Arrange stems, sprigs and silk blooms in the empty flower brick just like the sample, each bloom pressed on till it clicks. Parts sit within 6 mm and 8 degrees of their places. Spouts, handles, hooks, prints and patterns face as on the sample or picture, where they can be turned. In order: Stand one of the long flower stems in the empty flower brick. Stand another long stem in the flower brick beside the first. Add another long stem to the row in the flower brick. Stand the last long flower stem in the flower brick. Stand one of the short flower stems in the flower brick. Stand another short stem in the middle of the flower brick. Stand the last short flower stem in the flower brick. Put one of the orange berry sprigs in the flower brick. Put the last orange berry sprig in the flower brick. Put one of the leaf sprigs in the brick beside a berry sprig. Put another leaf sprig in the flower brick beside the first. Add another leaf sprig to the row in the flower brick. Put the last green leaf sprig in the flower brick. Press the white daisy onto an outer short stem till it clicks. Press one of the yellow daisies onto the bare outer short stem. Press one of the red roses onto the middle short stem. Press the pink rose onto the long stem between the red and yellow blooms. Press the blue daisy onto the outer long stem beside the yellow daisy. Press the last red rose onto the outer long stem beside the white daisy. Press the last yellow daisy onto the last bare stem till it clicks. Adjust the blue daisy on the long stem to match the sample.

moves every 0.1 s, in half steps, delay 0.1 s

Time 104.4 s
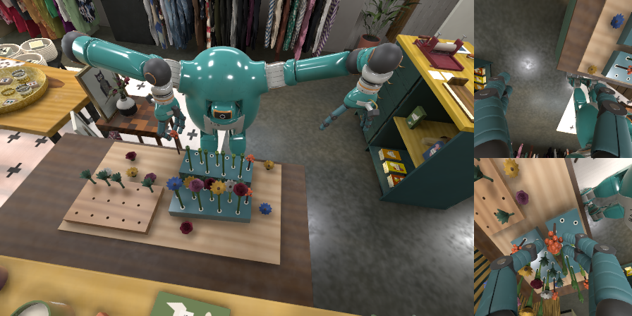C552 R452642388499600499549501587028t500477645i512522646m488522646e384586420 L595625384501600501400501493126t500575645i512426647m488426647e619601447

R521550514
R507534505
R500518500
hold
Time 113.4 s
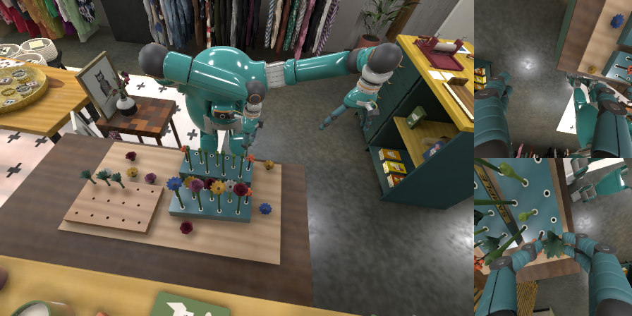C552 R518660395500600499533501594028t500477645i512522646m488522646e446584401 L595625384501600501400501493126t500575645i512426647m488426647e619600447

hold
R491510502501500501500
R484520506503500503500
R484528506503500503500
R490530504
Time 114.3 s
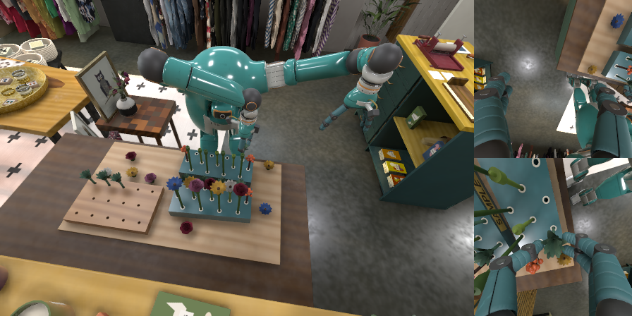C552 R515668396498600501533500595028t500477645i512522646m488522646e445586399 L595625384501600501400501493126t500575645i512426647m488426647e619600447

hold
hold
R503514500
R503530500t500505499i500496499m500496499
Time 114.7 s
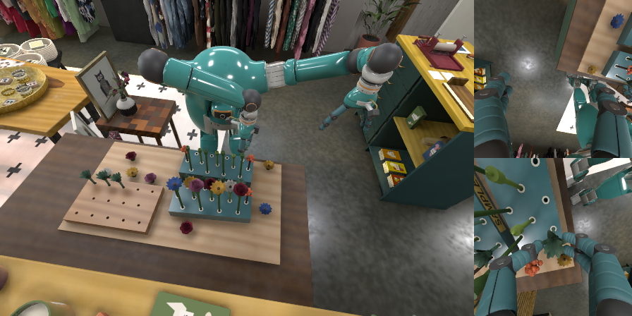C552 R515668396498600501533500595028t500477645i512522646m488522646e445586399 L595625384501600501400501493126t500575645i512426647m488426647e619600447

R500534500501500499500t500502500i500499500m500499500
R500530500t500499500i500501500m500501500
R500518500t500498500i500502500m500502500
Rt500497500i500503500m500503500
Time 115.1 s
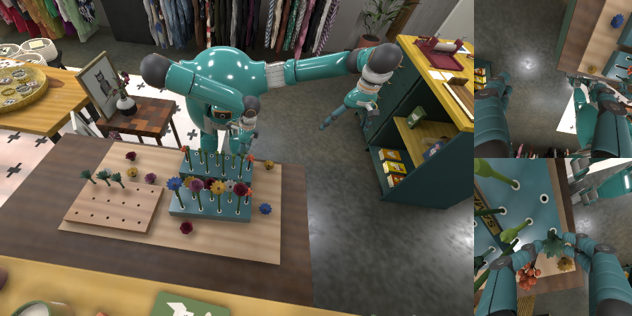C552 R515675396499600501533499595029t500476645i512523646m488522646e446589397 L595625384501600501400501493126t500575645i512426647m488426647e619600447

Rt500496500i500504500m500504500
R500496500t500493500i500507500m500507500
R500482500m500507500
R497462500i500505500
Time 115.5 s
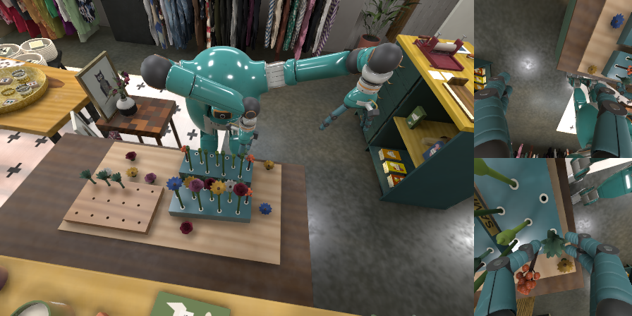C552 R515675396499600501533499595039t500471645i512527646m488527646e446590397 L595625384501600501400501493126t500575645i512426647m488426647e619600447

R482438500500498500500t500498500e469468517
R460420501e451460523
R438424500500498500500
R421436496500496500500
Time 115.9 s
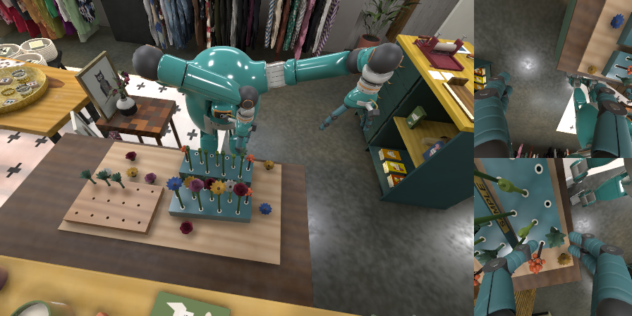C552 R511663396499600501532499595047t500467645i512532646m488532646e440583400 L596625384500600501400500493126t500575645i512426647m488426647e619600447

R411444494500496500500
R407454489501496501500i500500501
R403462485501496501500
R402470481500496500500
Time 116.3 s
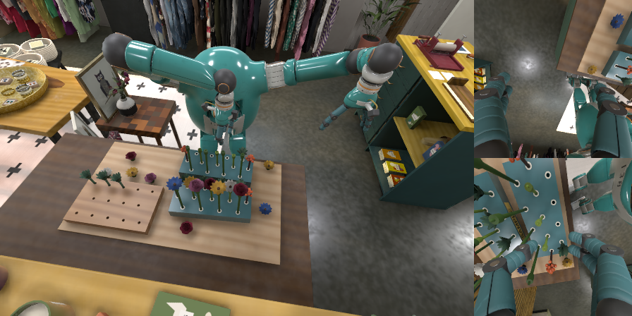C552 R492650395500600501529499596048t500467645i512532646m488532646e419580404 L595625384500600501400500493126t500575645i512426647m488426647e619601447

R402478475500496500500e411512529
R402486469500494500500e419516530
R403492464
R403498461500496503500
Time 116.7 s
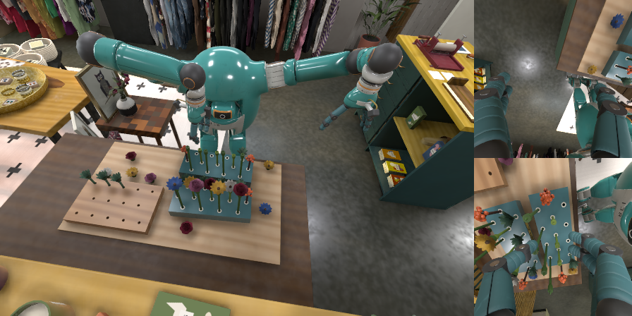C552 R470645389500600501526499597048t500467645i512532647m488532646e398583411 L595625384500600501400500493126t500575645i512426647m488426647e619600447

R403504458500494503500
R405506457500494500500
R405510457500496500500
R406514458499496501500e455526530
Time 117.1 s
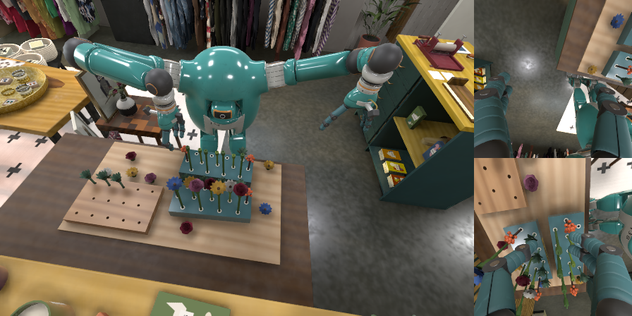C552 R449645380500600501522499598048t500467645i512532647m488532646e383590417 L595625384500600501400500493126t500575645i512426647m488426647e619600447

R406518458499496501500
R407518460497494500500
R404520462
R404524465500496500500
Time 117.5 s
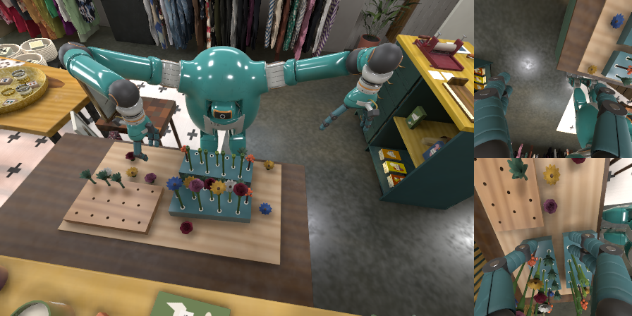C552 R428649371500600500518500598048t500467645i512532647m488532646e374597423 L596625384500600501400500493126t500575645i512426647m488426647e619601447

R405530467
R408534470499498501500
R416540476499498501500
R429542481499498501500e486512515
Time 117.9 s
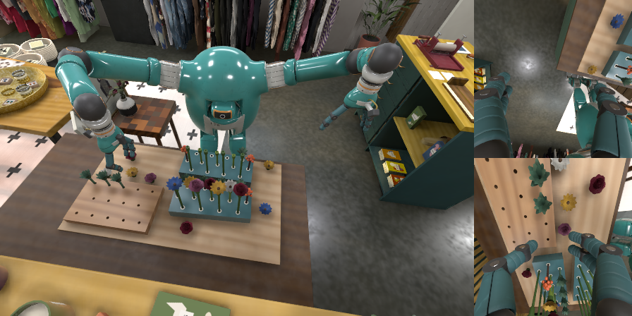C552 R406655364501600500516500599048t500467645i512532647m488532646e368603427 L595625384500600501400500493126t500575645i512426647m488426647e619601447

R457538488
R483528493
R494516500
hold
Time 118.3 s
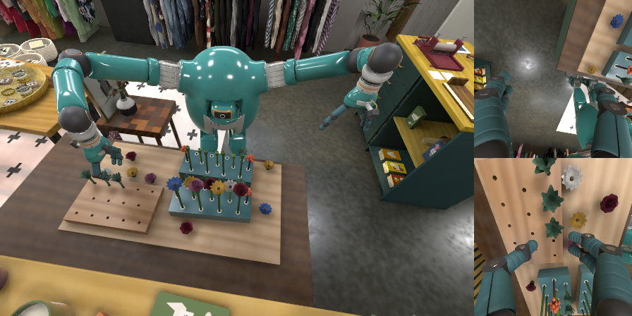C552 R396663361500600500515500599048t500467645i512532647m488532646e365605429 L595625384500600501400501493126t500575645i512426647m488426647e619600447

R500500500
hold
hold
hold
R496514501
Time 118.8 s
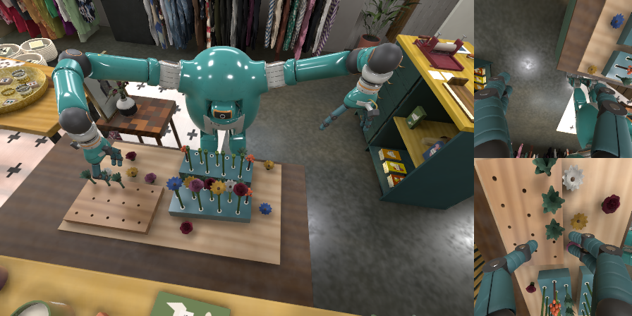C552 R396664361500600499515501599048t500467645i512532647m488532646e365606429 L595625384501600501400501493126t500575645i512426647m488426647e619600447

R492532500
R493548501
R496554501t500504501i500495500m500497501
R499546501m500496501
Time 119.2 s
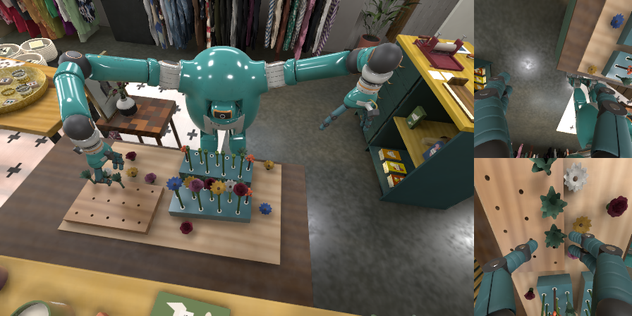C552 R394672361500600500515500599048t500467645i512532647m488532646e365607429 L595625384501600501400501493126t500575645i512426647m488426647e619600447

R500530500t500505500i500494499m500496500
R500514500t500506500i500494500m500495500
Rt500506500i500495500m500494500
R500500500t500505500i500495500
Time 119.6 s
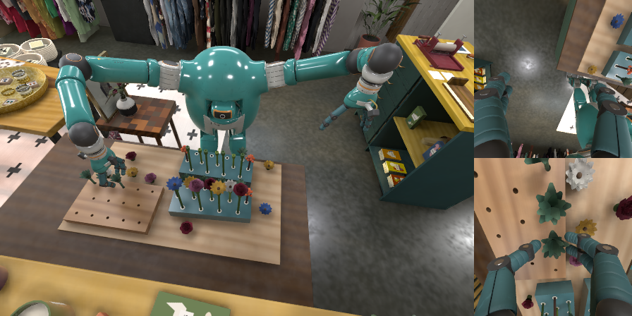C552 R394677361500600500515500599037t500472646i512526646m488528647e364609429 L595625384501600501400501493126t500575645i512426647m488426647e619600447

Rt500501500i500499500m500499500
Rt500505498i500497499m500497499
Rt500508497i500495498m500495498
Rt500510497i500493498m500493498
hold
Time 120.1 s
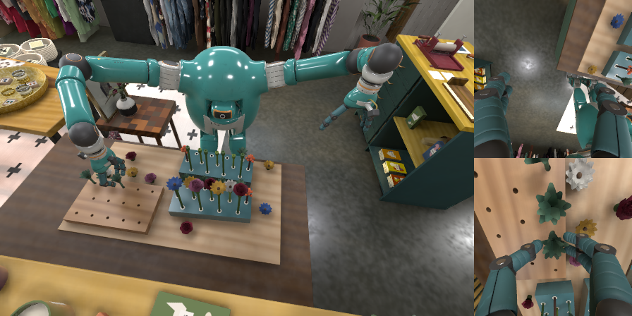C552 R394677361500600500515500599032t500475646i512524647m488525647e364609429 L595625384501600501400501493126t500575645i512426647m488426647e619600447

Rm500493498
Ri500493498
R500498500
R500482500
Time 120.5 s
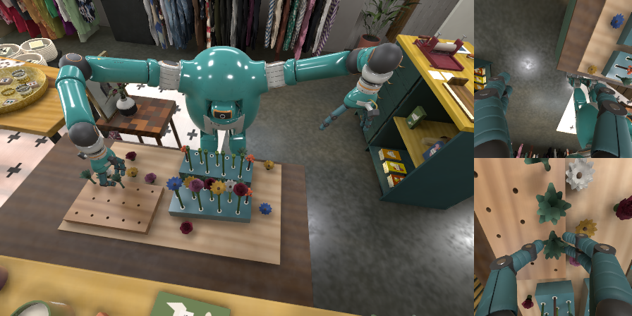C552 R394677361500600499515500599029t500477645i512522646m488524646e364609429 L595625384501600501400501493126t500575645i512426647m488426647e619600447

R503464500
R508452503
R518446508
R544446516
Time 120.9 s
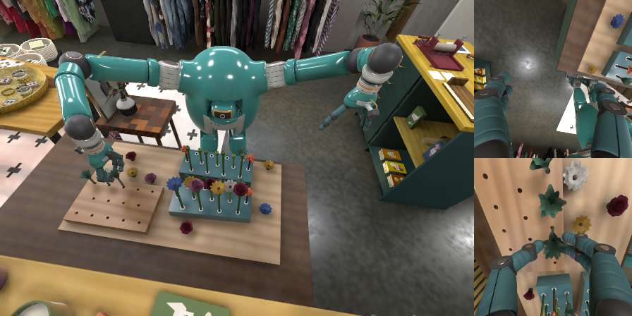C552 R396669361500600499515501599028t500477645i512522646m488523646e364608430 L595625384501600501400501493126t500575645i512426647m488426647e619600447

R571448528e511476498
R585452534
R587454537
R587456537
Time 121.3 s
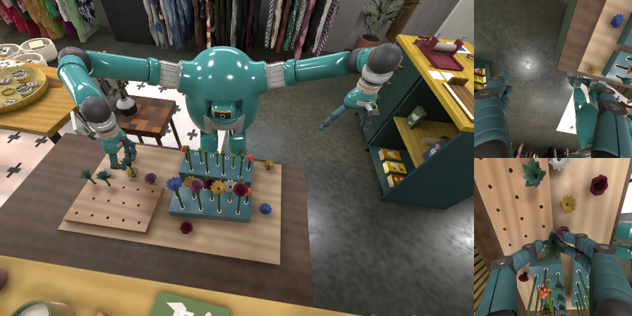C552 R411658368500600499515501599028t500478645i512522646m488523646e367603429 L596625384501600501400501493126t500575645i512426647m488426647e619601447

R587456537
R586456538
R586456541e534464481
R586456541e539458481
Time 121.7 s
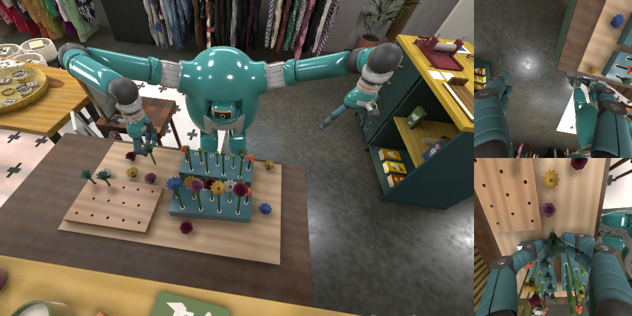C552 R430648376500600499515501599028t500478645i512522646m488523646e372598425 L595625384501600501400501493126t500575645i512426647m488426647e619601447

R584454543
R581456548
R581462551
R585476547
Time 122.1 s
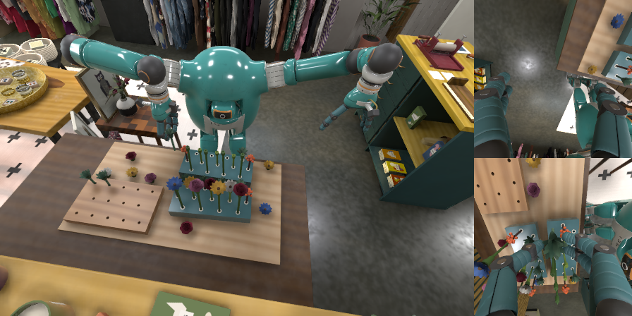C552 R446639385500600499515501599028t500478645i512522646m488523646e381589421 L595625384501600501400501493126t500575645i512426647m488426647e619600447

R591494542e563462478
R595512530e575464473
R598524519500500500500
R598532514
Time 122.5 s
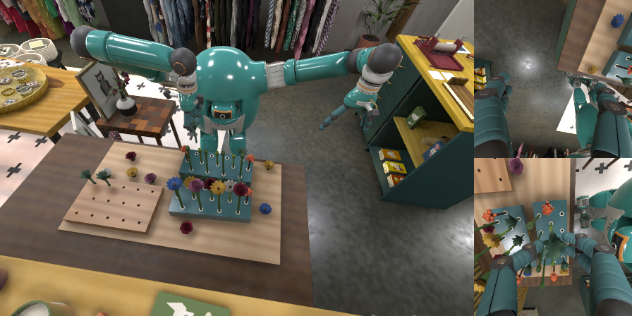C552 R469638395499600499515501599028t500478645i512522646m488523646e395581415 L595625384501600501400501493126t500575645i512426647m488426647e619601447

R596538511
R593544508
R586550506
R572558505e576506477
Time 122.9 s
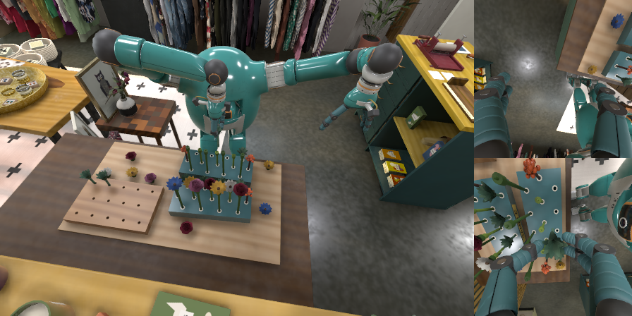C552 R490647397499600499515501599028t500478645i512522646m488523646e415579407 L595625384501600501400501493126t500575645i512426647m488426647e619600447

R556560503
R533548500
R511532501
R501516501
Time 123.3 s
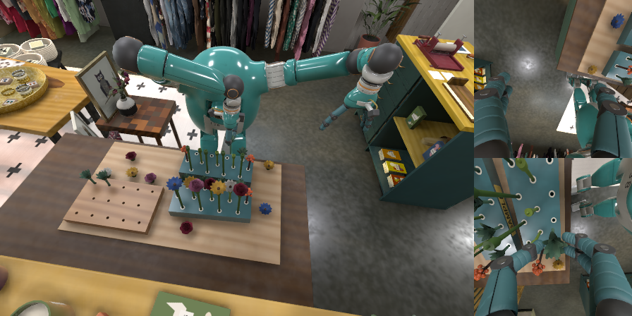C552 R501659398500600499515501599028t500478645i512522646m488523646e428581402 L596625384501600501400501493126t500575645i512426647m488426647e619601447

R500506500
hold
hold
hold
R489508502503500503500
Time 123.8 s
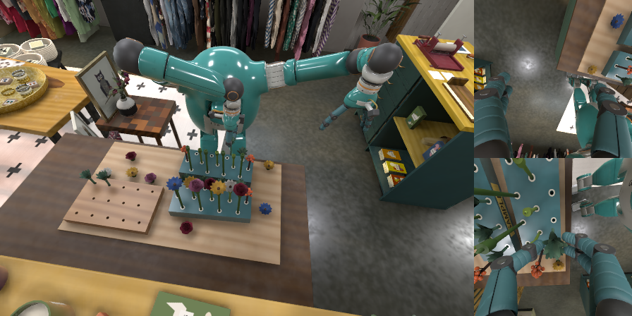C552 R501660398500600499515501599028t500478645i512522646m488523646e429582401 L595625384501600501400501493126t500575645i512426647m488426647e619601447

R481520503507500505500
R483528502
R490530501503500503500
R496526501
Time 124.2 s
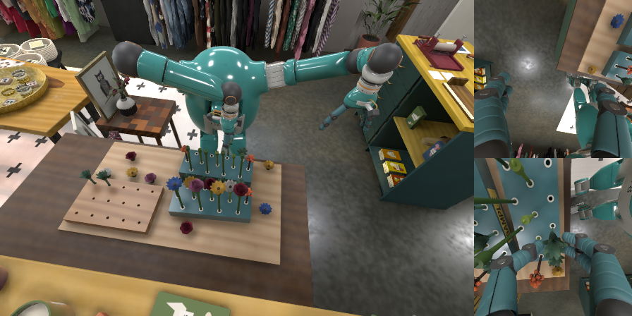C552 R498664398498600502515498599028t500478645i512522646m488523646e428583400 L595625384501600501400501493126t500575645i512426647m488426647e619601447

R499520501
R500510500
hold
hold
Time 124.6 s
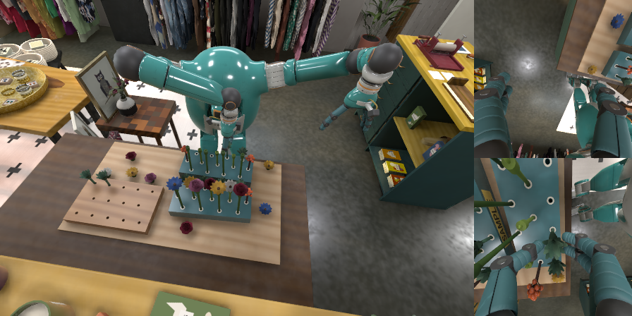C552 R497668398497600503515498599028t500478645i512522646m488523646e429585399 L595625384501600501400501493126t500575645i512426647m488426647e619601447

R500516500
R500530500501500499500t500506498i500495499m500496499
R500534500t500502500i500498500m500499500
R500530500500500497500t500499500i500501500m500501500
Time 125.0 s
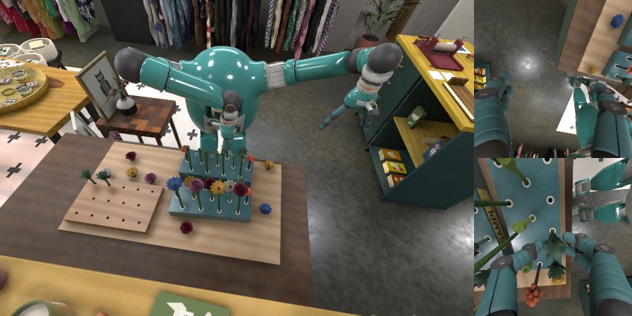C552 R498671398497600503515497599028t500478645i512522646m488523646e429587398 L595625384501600501400501493126t500575645i512426647m488426647e619601447

R501518501t500498500i500502500m500502500
Rt500497500i500503500m500503500
R500500500t500496500i500504500m500504500
R500496500t500492500i500507500m500507500
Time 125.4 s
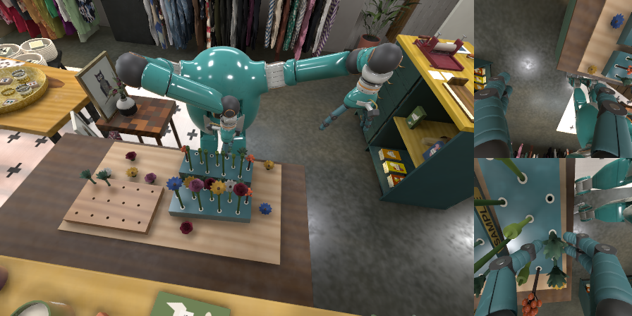C552 R498676398498600504515497599033t500475645i512524646m488526646e430588396 L595625384501600501400501493126t500575645i512426647m488426647e619601447

R500480500i500507500m500505500
R500456497
R500432497t500498500
R501418499m500501500
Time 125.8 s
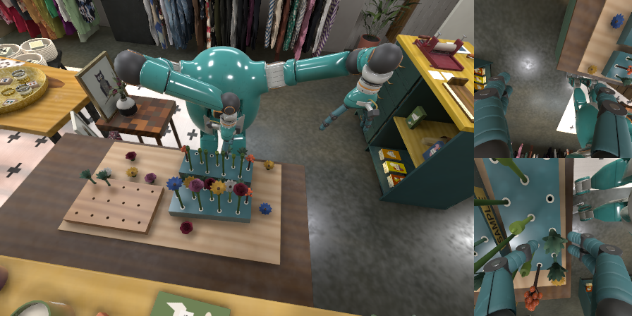C552 R498673398499600504515497599045t500468645i512530646m488531646e428587398 L595625384501600501400501493126t500575645i512426647m488426647e619601447

R500432500e492474521
R500458500e498480515
R500482500
R501494499
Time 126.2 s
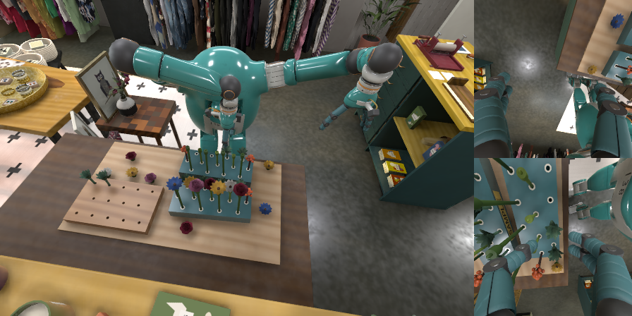C552 R498657398498600503515497599048t500467645i512532646m488532646e426581402 L595625384500600501400501493126t500575645i512426647m488426647e619600447

hold
hold
hold
B499500495
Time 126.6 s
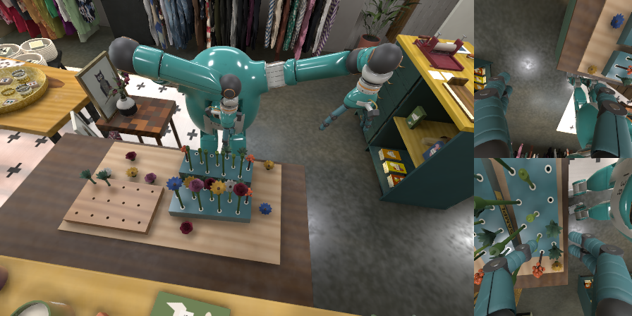C552 R498656398498600504515497599048t500467645i512532646m488532646e426581402 L595625384501600501400501493126t500575645i512426647m488426647e619600447

B497501482
B494502464
B492503449
B491503441
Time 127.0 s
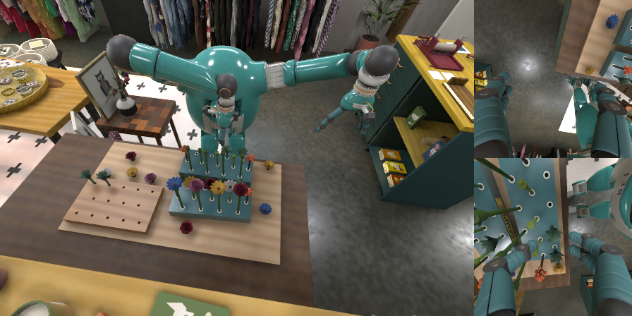C552 R493656399499600504520497598048t500467645i512532646m488532646e422581407 L590625380500600501400500498126t500575645i512426647m488426647e617600441

B491503442
B492502449
B494501463
B497501481
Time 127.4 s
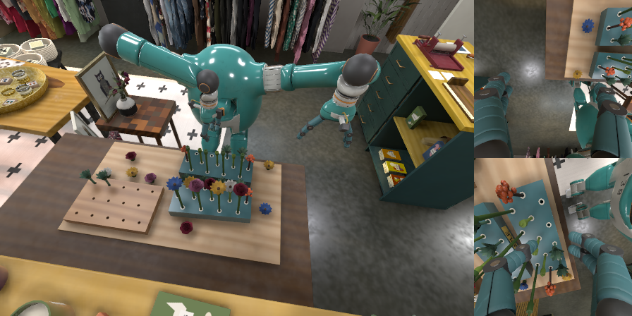C552 R481656403499600504535497594048t500467645i512532646m488532646e411581424 L574625369501600501401501514126t500575645i512426647m488426647e609600424

R500500500
hold
hold
hold
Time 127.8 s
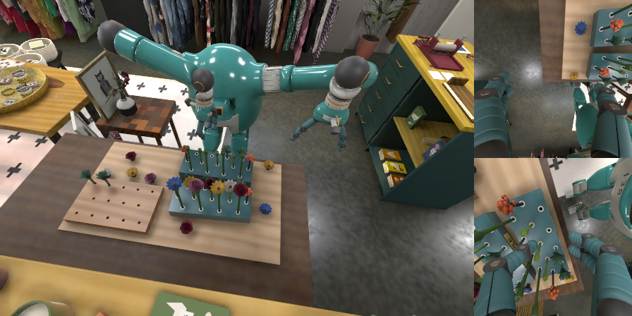C552 R477656405499600504540497592048t500467645i512532646m488532646e409581427 L568625366501600500402501519126t500575645i512426647m488426647e607600421

R481500493
R460502482
R431502471
R409502461
